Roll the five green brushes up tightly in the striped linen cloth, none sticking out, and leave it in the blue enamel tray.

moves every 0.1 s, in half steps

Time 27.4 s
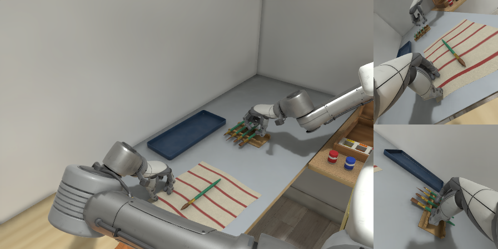C532 R558672507482597518430475567008t517533623i518568624m507547580r489543571e667597471 L471683435500600500431500427031t515473634i526426636m506426635r489457572e456594343

R525508531503500503500
R512502513
hold
hold
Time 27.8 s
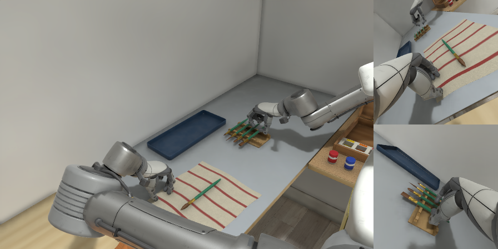C532 R561673512481596519430473567008t517533623i518568624m507547580r489543571e669596470 L471683435500600500431500427031t515473634i525426635m506426635r489457572e456594343

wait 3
R498498496 Li501498500
hold
hold
Li500498500
hold
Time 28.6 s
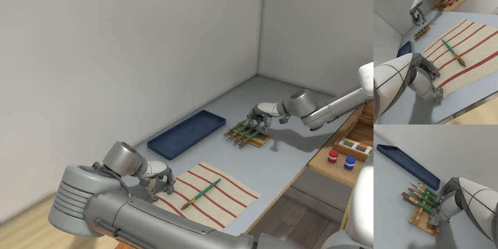C532 R561673512481596519430473567008t517533623i518568624m507547580r489543571e669596470 L471683435500600500431500427032t515473634i526425635m506426635r489457572e456594343

R499502498 Lm501500500
R494516496501500502500e494518507
R490532496501498502500e487532510
R488536498 Li500500501
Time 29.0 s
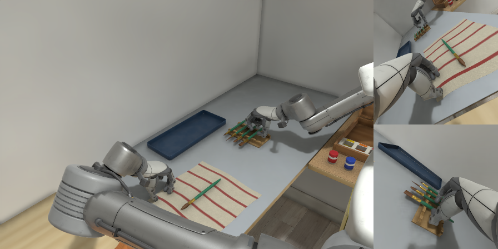C532 R560677511480596519430472566008t517533623i518568624m507547580r489543571e668599471 L471683435500600500431500427032t515473634i526424635m507426635r489457572e456594343

R492532501
R496516500
R499504498 Li499500500m499500500
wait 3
Rt500502500i500498500
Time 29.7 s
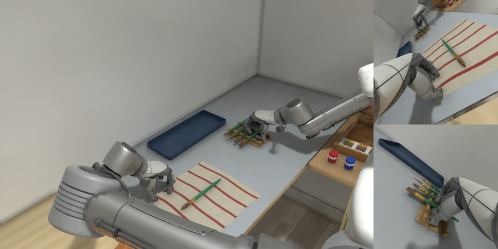C532 R559681512480596519430472566008t517533623i518568624m507547580r489543571e666604472 L471683435500600500431500428032t515473634i525425636m506426635r489457572e456594343

Rt501505500i500495500 Li501500500
Rt501505500
Rt501506500i501495500
Rt501506500i501495500
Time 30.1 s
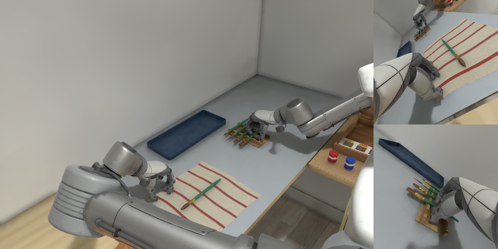C532 R559681512480596519430472566000t518539623i519563624m507547580r489543571e666604472 L471683435500600500431500427032t515473634i526425635m506426635r489457572e456594343

Rt501506500i501495500
Rt500502499i500498499
Rt500504498i500495497m500500497r500500498
R499494498i501494496r500500497
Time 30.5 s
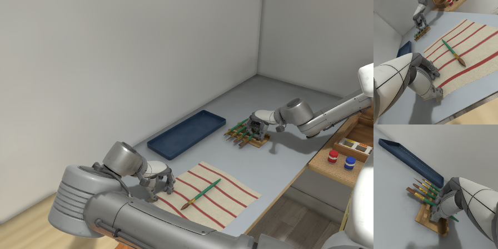C532 R559681512480596519430472566000t518541622i519561624m507547579r489543570e666604472 L471683435500600500431500427032t515473634i526425635m506426635r489457572e456594343

R498472494t500506498i501493497m500500496r500500497
R489448485m500500497r500500497
R468446459497502497500i501495498m500500497r500500497
R444464432493502494500m500500497r500500497
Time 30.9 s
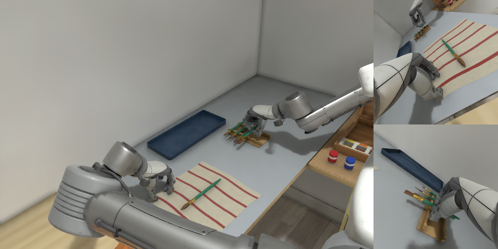C532 R556673508480596518430473567000t518540623i519560624m507547575r489544566e666599472 L471683435500600500431500427031t515473634i526425635m506426635r489457572e456594343

R432480418493502492500
R428492413493504492500m500500497r500501497
R427496411495504493500e419556533 Li499500500
R424498410495502493500m500500497r500501498e411554532
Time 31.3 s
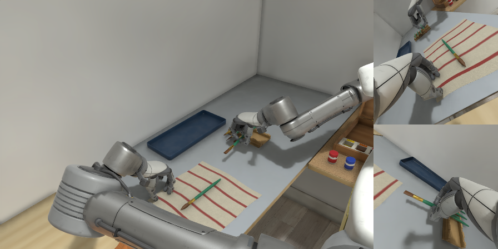C532 R539671488486598513431481570000t518541623i519560624m507547572r489544563e653608478 L471683435500600500431500427031t515473634i526425635m506426635r489457572e456594343

R426496409493502492500e401554527
R427498411493504492500e392554522
R427496411493504492500e386550516
R427498411493502492500e378544509
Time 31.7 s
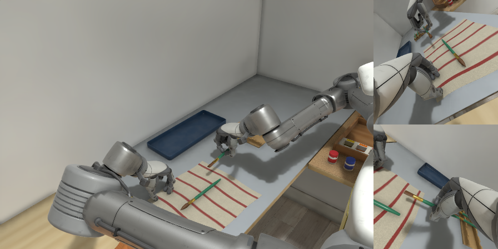C532 R524671470492599508432489572000t518541623i519560624m507547570r489545562e631619483 L471683435500600500431500427031t515473634i525426635m506426635r489457572e456594343

R427498411493502494500e374542499
R426496414493504494500e374536493 Li501500500
R428496413493504492500e373530485
R428502415493502492500e378528476
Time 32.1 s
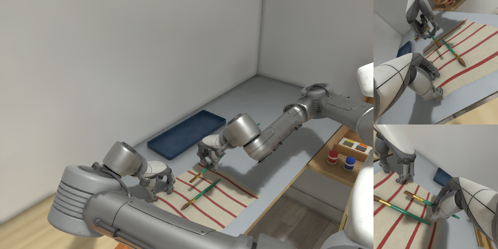C532 R509671451497600503433496574000t518541623i519560624m507547570r489545562e605627481 L471683435500600500431500427031t515473634i526426635m506426635r489457572e456594343

R436522422493502494500e397534469
R449546439e424540466 Li500500501
R472556464497500499500
R492552486
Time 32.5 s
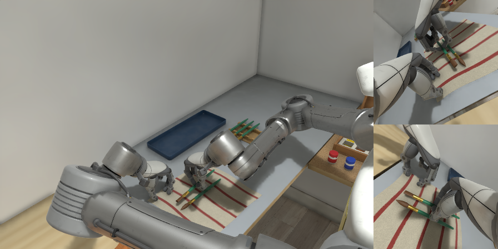C532 R500681440500600500434500575000t518541623i519560624m507547570r489545562e589634475 L471683435500600500431500427031t515473634i526426636m506426635r489457572e456593343

R501532497
hold
L501502497i500499500
hold
Li500499499
hold
